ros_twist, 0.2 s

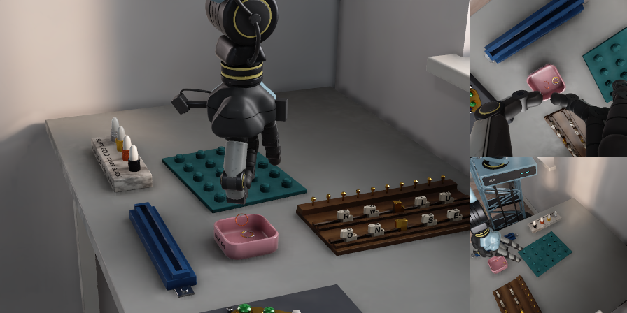R 613 -172 873, 2 3 -100, 40 91 3, 12, tips 0 -23 158, 30 118 162, 0 13 161, -30 115 165. Base. Camera 376 -1213 1390, 19 90 -40, 98 -21 0

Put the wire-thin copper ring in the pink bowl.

twist: {linear: {x: -0.077, y: 0.021, z: 0.119}, angular: {x: -0.01, y: -0.01, z: 0.00}}
gripper: {position: 0.030}
thumb: {thumb_x: 0.000, thumb_y: -0.031, thumb_z: 0.000}
index: {index_x: 0.000, index_y: 0.020, index_z: -0.016}
middle: {middle_x: 0.000, middle_y: 0.043, middle_z: 0.000}
ring: {ring_x: 0.000, ring_y: 0.014, ring_z: -0.014}
cmd_vel: {linear: {x: 0.000, y: 0.000}, angular: {z: 0.00}}
